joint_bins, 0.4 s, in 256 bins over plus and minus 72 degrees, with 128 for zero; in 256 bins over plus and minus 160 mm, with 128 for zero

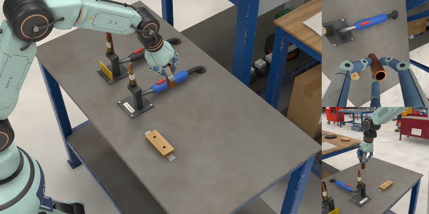R joints -18 17 97 -2 39 42, 525 178 1001, 29 12 -95, 88 -41 22, 22, tips 0 -18 146, 16 10 146, -16 10 146. Torso joints 233. Base. Camera 323 -964 2081, 10 67 -73, 98 -19 -5

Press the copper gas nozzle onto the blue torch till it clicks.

115 111 138 125 138 130 12 128 128 128 128 128 128 128 128 128 128 128 128 128
